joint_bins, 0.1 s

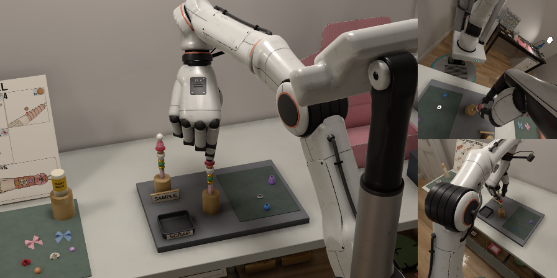R joints 6 26 67 -42 144 156, 574 -25 189, 12 -10 -99, -79 59 -15, 3, tips 20 48 177, 23 79 179, 9 64 89, -15 61 79, -31 60 72. Torso joints 402. Camera -509 717 1016, 70 -48 -52, -58 -82 -3

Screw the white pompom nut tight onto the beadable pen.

128 128 128 128 128 128 9 128 127 128 128 128 128 128 128 128 128 128 128 128 128 128 128
